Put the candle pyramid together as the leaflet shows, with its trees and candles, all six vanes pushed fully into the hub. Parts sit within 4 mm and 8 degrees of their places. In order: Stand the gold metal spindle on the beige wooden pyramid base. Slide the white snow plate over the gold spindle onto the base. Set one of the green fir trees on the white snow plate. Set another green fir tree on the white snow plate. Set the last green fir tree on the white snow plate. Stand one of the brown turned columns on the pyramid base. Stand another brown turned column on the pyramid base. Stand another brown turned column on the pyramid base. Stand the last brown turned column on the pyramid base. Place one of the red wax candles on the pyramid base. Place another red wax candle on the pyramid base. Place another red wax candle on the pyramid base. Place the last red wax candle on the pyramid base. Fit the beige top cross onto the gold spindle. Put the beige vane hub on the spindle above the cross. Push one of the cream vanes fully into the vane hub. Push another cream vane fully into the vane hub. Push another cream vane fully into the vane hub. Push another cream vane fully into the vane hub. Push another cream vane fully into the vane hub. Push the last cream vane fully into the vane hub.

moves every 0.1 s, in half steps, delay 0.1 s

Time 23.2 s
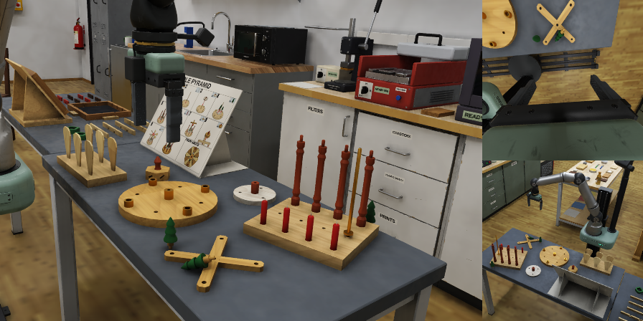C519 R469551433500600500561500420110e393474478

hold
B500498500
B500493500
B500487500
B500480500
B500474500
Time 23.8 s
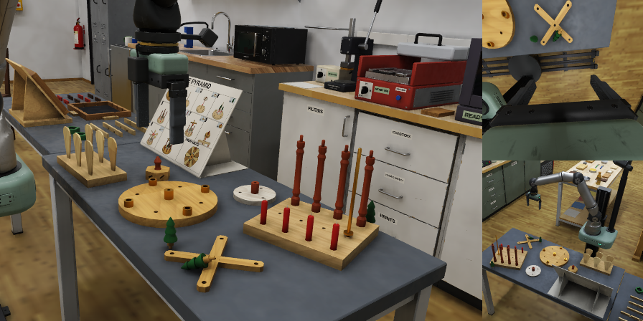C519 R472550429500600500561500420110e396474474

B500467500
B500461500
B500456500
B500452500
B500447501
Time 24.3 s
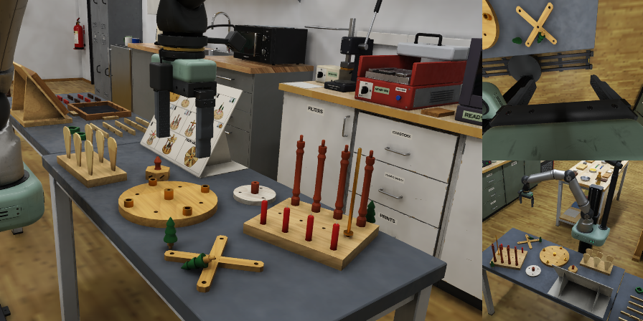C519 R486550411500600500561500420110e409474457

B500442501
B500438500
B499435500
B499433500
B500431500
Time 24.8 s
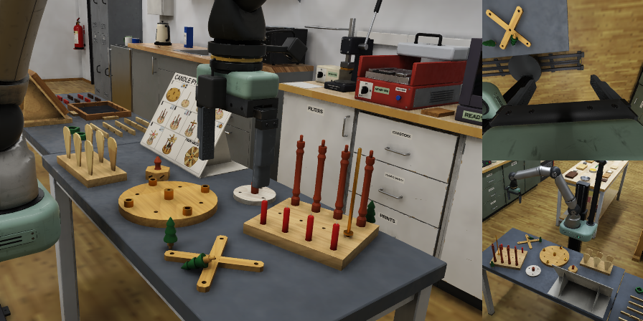C519 R504551387500600500561500421110e425474435

B500429500
B500428500
B500428501
B500428501
B500429500
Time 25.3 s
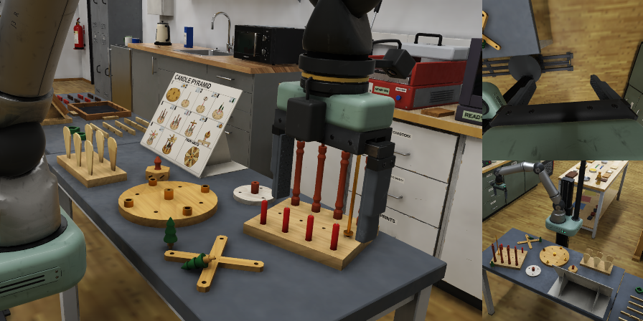C519 R531551353500600500561500421110e454474398

B499431500
B499433500
B500436500
B500439500
B500443500
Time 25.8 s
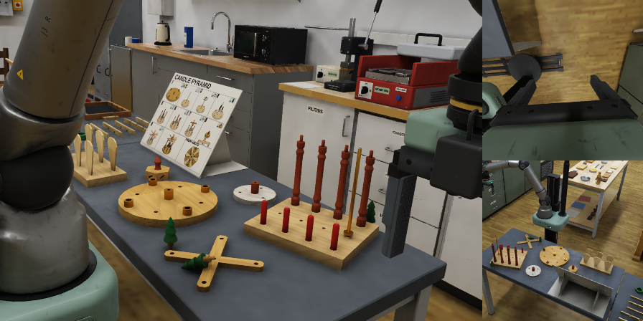C519 R553551324500600500561500421110e476474369

B500447500
B499452501
B499457501
B500463500
B500469500
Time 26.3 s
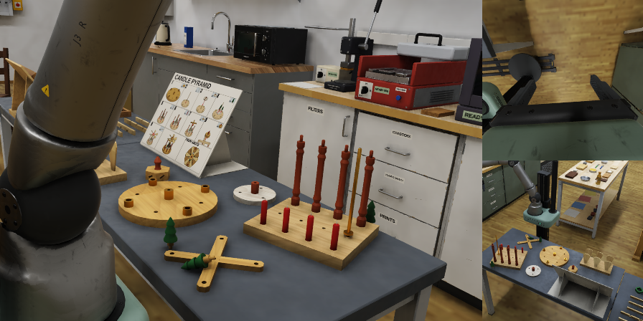C519 R568551303500600500561500421110e491474349

B500475500
B500481500
B500487500
B500494500
hold
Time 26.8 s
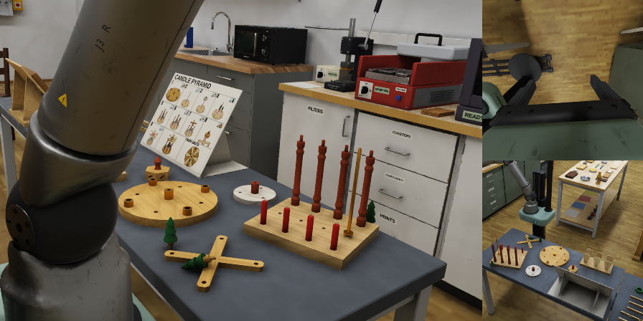C519 R574551296500600500561500421110e497474341

hold
R499492520500498500460
R499486546502498500460
R496486576502494498460
R497492598504490498461
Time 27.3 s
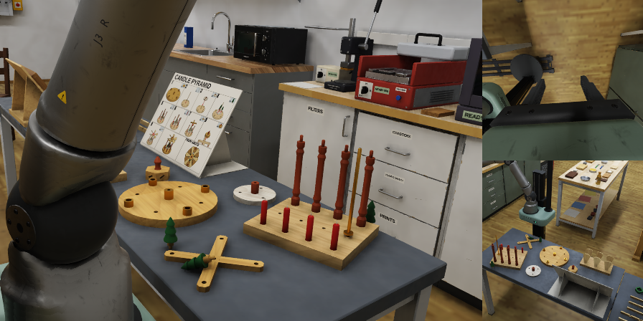C519 R573548306501600501563500422062e494472346

R496496610506486498500
R496500612506484498500
R496502612506486498500
R496502612506486498500
R496502612506486498500
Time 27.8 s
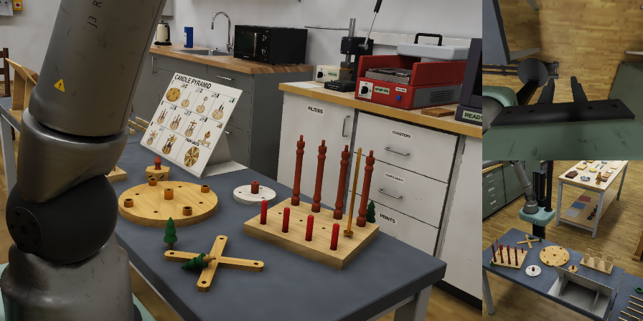C519 R572548336503600506573502431033e486467356

R496504612506486496500
R496506612506484498500
R496506610506484498500
R498508612506486498500
R496506612506486496500
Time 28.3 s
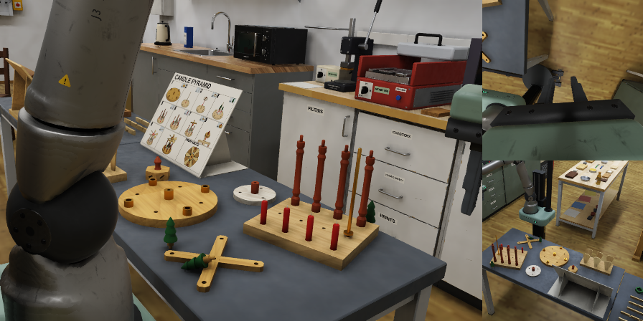C519 R571550367504599511582503442033e482465362

R496506612506486498500
R496508610506486498500
R498510612506486498500
R496508612506486496500
R496508612506486496500
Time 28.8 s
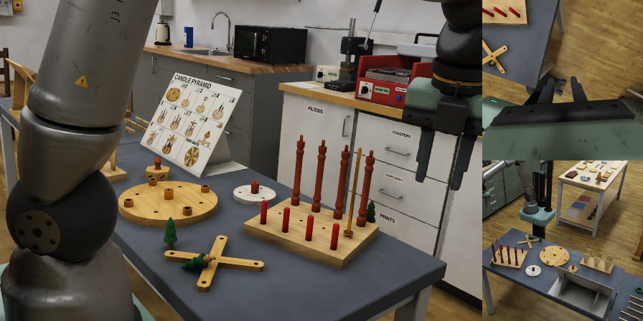C519 R570552398505598517589503454033e484465367

R494510610506486498500
R496512610506486498500
R496512612506486498500
R496512612506486496500e535514518
R496512610506486496500
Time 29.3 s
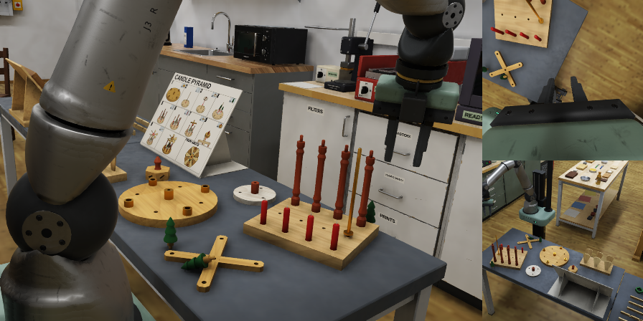C519 R569555429505597522594502467033e492468373

R496512610508486496500
R496514612506484498500
R496516612506484498500
R496518610506486496500
R496518606506488496500
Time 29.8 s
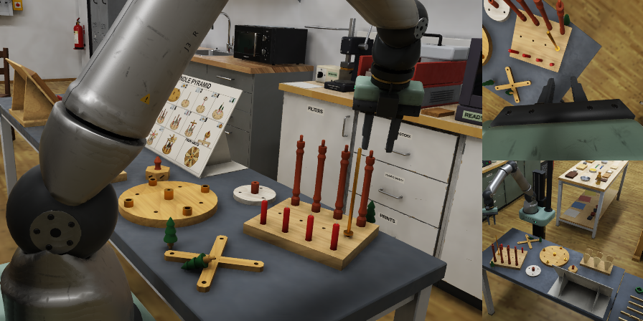C519 R568559460505596528598501481033e503475384

R496520600506488498500
R498522576504492498500
R499520550
R499512524
hold
